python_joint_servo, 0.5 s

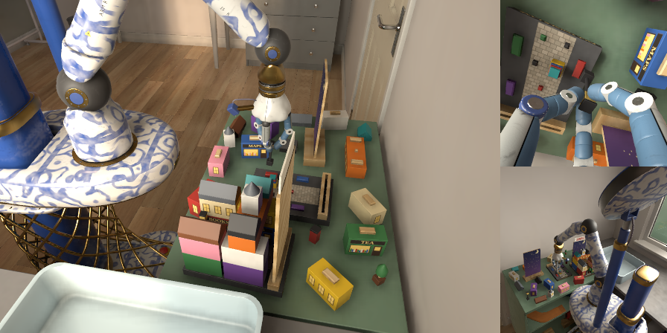R joints -6 23 -4 112 3 44 -73, 481 24 118, 1 1 -100, 28 96 1, 8, tips 0 -8 147, 13 7 146, -12 7 147. Torso joints 480. Base. Camera 490 -687 649, -7 76 -65, 100 8 -1
arm.servo_j([-0.108, 0.409, -0.066, 1.958, 0.049, 0.770, -1.279])
arm.gripper.move(0.008)
arm.move_thumb(0.000, -0.008, 0.147)
arm.move_index(0.013, 0.007, 0.146)
arm.move_middle(-0.012, 0.007, 0.147)
torso.move(0.480)
base.move(0.000, 0.000, 0.000)

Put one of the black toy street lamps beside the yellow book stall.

arm.servo_j([-0.007, 0.358, -0.055, 2.074, 0.037, 0.713, -1.484])
arm.gripper.move(0.000)
arm.move_thumb(0.000, -0.004, 0.145)
arm.move_index(0.005, 0.004, 0.143)
arm.move_middle(-0.004, 0.004, 0.143)
